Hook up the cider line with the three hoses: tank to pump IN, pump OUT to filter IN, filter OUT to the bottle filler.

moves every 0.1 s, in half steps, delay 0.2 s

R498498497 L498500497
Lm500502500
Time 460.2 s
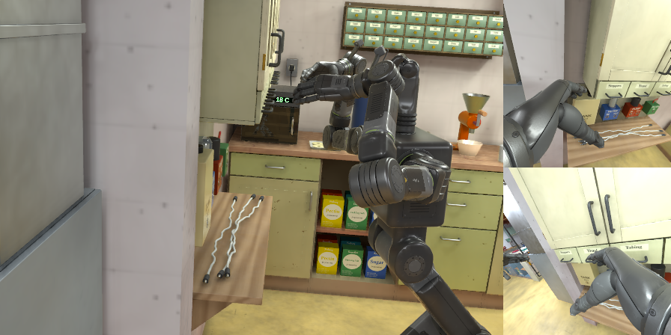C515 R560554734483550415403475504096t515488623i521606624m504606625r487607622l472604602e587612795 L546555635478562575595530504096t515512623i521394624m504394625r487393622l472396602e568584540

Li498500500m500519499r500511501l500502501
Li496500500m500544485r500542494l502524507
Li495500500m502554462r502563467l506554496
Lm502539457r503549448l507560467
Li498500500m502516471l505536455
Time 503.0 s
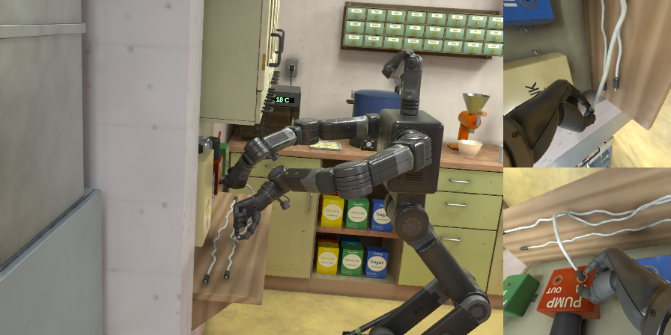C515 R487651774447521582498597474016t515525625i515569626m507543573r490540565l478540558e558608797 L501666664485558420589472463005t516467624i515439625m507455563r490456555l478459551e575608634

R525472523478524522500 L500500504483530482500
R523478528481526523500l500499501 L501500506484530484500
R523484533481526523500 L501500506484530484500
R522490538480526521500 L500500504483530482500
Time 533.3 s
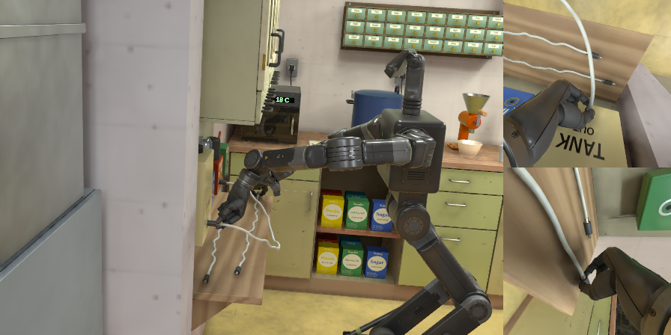C515 R518697871505573568400499508005t515533624i516560626m507545562r490543556l478542551e604630869 L482658667429542443486413453000t519458622i519439627m507455563r490457556l478458551e568593642

L503502498500496516500
L511502498501496513500
L511500498
L509498499500498504500
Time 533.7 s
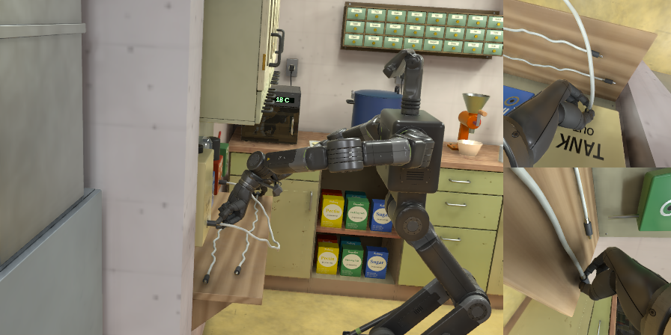C515 R517698871505573568400500508005t515533624i516560626m507545562r490543556l478542551e604630869 L483658667428537441493412453000t517459623i518440626m507455563r490457556l478458551e569594640

hold
hold
hold
L504498500
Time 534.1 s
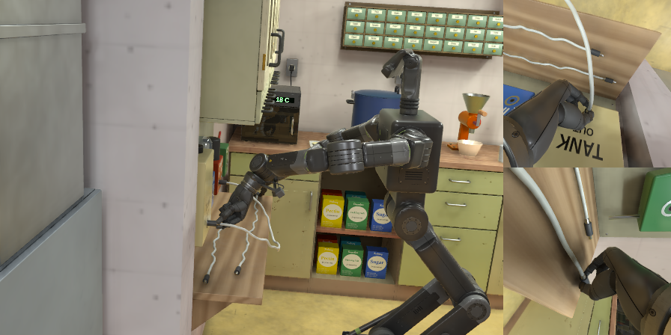C515 R517698871505573568400500508005t515533624i516560626m507545562r490543556l478542551e604630869 L483659668427535441496412453000t516460623i517441626m507455563r490457556l478458551e570594639

L501498502t501491496i501516493m500500502r500501502l500501501
Lt500504500i499502498m500501503r500502507l501502505
Lt500513501i499492499m499501509r500502505l500501505
L502496499t501514502i499490500m500501505r500501503l501501507
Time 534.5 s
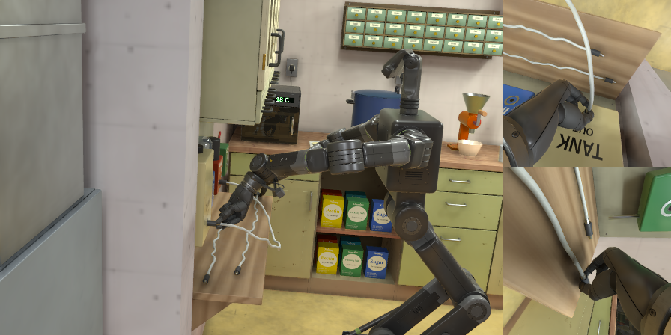C515 R517698871505573568400500508005t515533624i516560626m507545562r490543556l478542551e604630869 L483659667428535440497412453000t515460623i517441626m507455563r490458556l478459551e570594639

Lt500511501i499491500m500500503r500500502
L505496501t500504500i499496500m500500502r500500502l501501503
L509494504i499500500r500500502
L520486514i500501500m500500502r500500502e502486499
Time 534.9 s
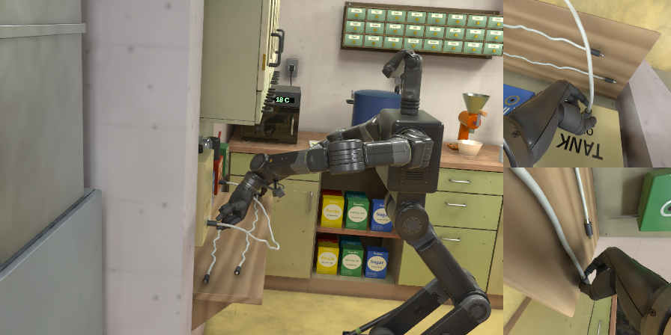C515 R517698871505573568400500508005t515533624i516560626m507545562r490543556l478542551e604630869 L483658668427535440497412453016t515474624i515432625m507456570r490460562l479461559e570594639

L529480523501498502500m500500502r500500502
L532480532505492504500
L528486532509484508500m500500502
L517498534514476513500
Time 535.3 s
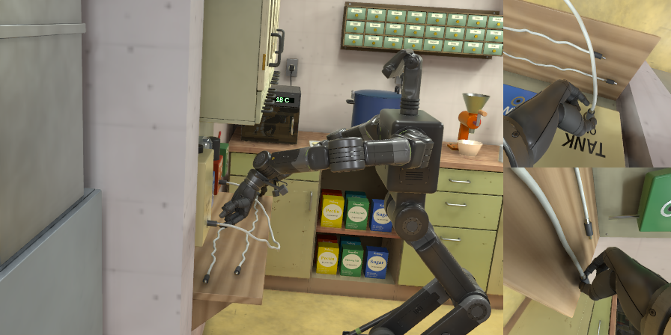C515 R517698871505573568400500508005t515533624i516560626m507545562r490543556l478542551e604630869 L486656670428534440497412453017t515475624i515431625m507456573r490460565l479461560e570592639

L511508531515472514500
L506514527516470516500
L505514525518470515500
L506518522519470517500
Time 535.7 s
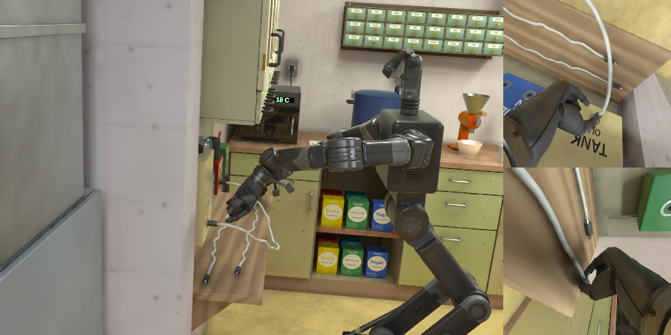C515 R517698871505573568400500508005t515533624i516560626m507545562r490543556l478542551e604630869 L490656677434535433511416446017t515475624i515431625m507456574r490460565l479461560e568593641

L506518519519470517500
L504522516517470518500
L503524514519470517500
L503526510519470517500e490520515
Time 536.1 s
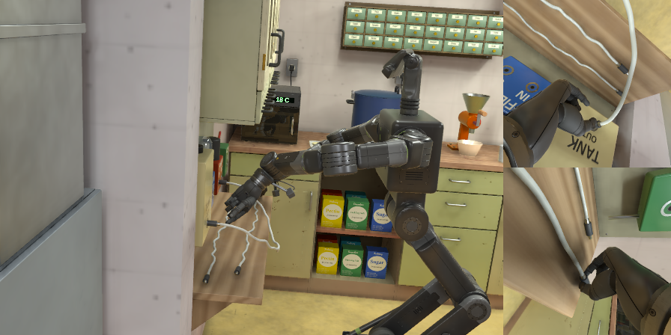C515 R517698871505573568400500508005t515533624i516560626m507545562r490543556l478542551e604630869 L492660681445537425532426441017t515475624i515431625m507456574r490460565l479461560e566598644

L504524507519472517500
L504526507519472517500
L505528504520472519500
L504530502520472519500
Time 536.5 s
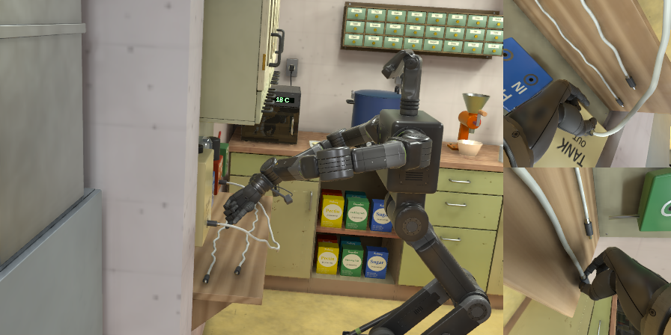C515 R517698871505573568400500508005t515533624i516560626m507545562r490543556l478542551e604630869 L492665683457541419553439441017t515475624i515431625m507456574r490460565l479461560e564602647

L506532499520472519500
L505530497520472519500
L506530494520472519500
L507530492522472518500
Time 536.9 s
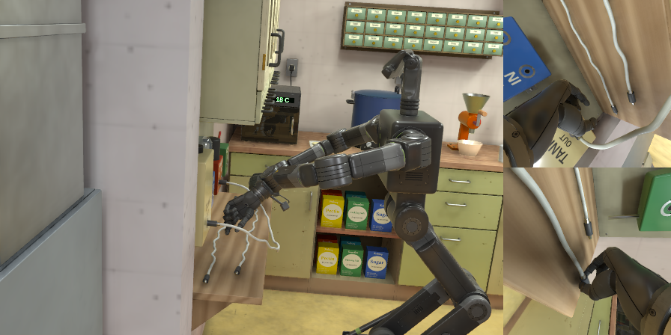C515 R517698871505573568400500508005t515533624i516560626m507545562r490543556l478542551e604630869 L493672684468548418571454446017t515475624i515431625m507456574r490460565l479461560e563608649

L508530491522474518500
L509530488522474518500
L510530485522474518500
L512530481522472518500
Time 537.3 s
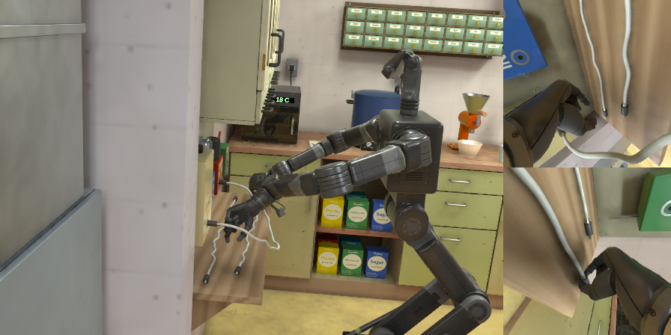C515 R517698871505573568400500508005t515533624i516560626m507545562r490543556l478542551e604630869 L495678683477556420585471456017t515475624i515431625m507456574r490460565l479461560e565614649

L514528480521472516500e515520489
L516526479522474515500e515516489
L516524479521476516500
L513520483517482513500
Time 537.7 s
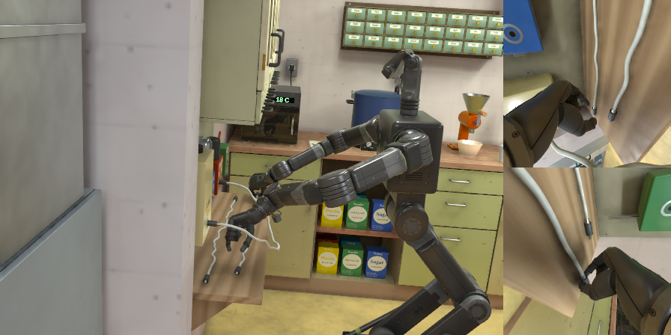C515 R517698871505573568400500508005t515533624i516560626m507545562r490543556l478542551e604630869 L497685680485565426595488470017t515475624i515431625m507456574r490460565l479461560e567620647

L510512490511488507500
L506504494
L503500498501498502500
hold
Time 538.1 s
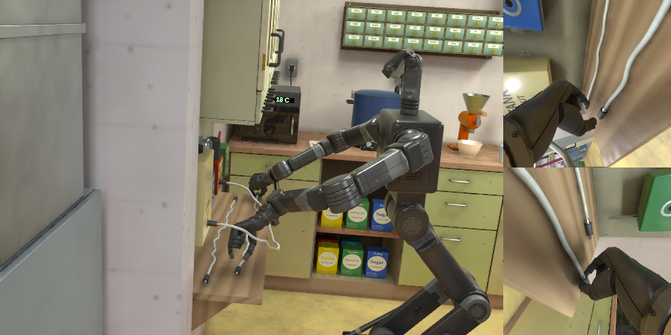C515 R517698871505573568400500508005t515533624i516560626m507545562r490543556l478542551e604630869 L500690677488573432598499482017t515475624i515431625m507456574r490460565l479461560e570623645

hold
L500506496
L499516491
L500526488
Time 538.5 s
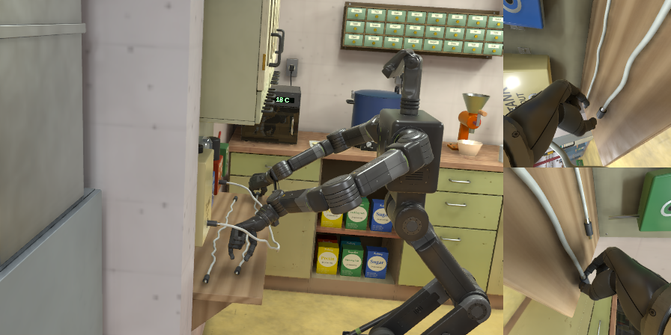C515 R517698871505573568400500508005t515533624i516560626m507545562r490543556l478542551e604630869 L500690677489573433599500483017t515475624i515431625m507456574r490460565l479461560e570623645

L500530488
L500528488
L500522493
L501516495
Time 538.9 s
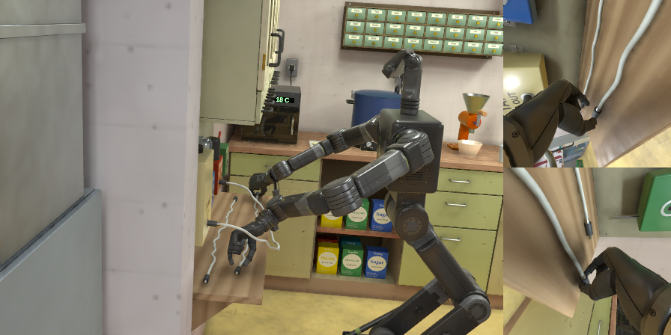C515 R517698871505573568400500508005t515533624i516560626m507545562r490543556l478542551e604630869 L500695675489573433599500483017t515475624i515431625m507456574r490460565l479461560e571625645

L502512496
L501506497
hold
Lt501497500i501503500
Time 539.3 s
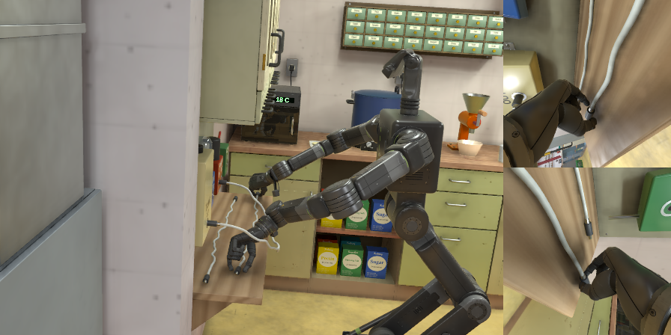C515 R517698871505573568400500508005t515533624i516560626m507545562r490543556l478542551e604630869 L499699674489573433599500483017t515475624i515431625m507456574r490460565l479461560e571627646

Lt501493499i501507499m500500497r500500498l500500498
Lt501491498i501509498r500500497
Lt501485496i502516495m500500497l501500497
Lt503477492i504523491m500500497r500500497
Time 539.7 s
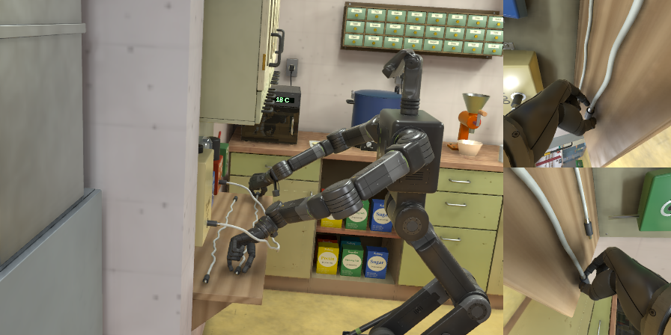C515 R517698871505573568400500508005t515533624i516560626m507545562r490543556l478542551e604630869 L499699674488573433599500483013t515473624i515433625m507456574r490460565l479461559e571627646

L502498499t503474490i504525489m500500497l501499497
Li504525489m500500497r499500497
L503500501502500499500t503475489i502526488m500500497r499500497l500500498
Lt504475489m500500497l500500498
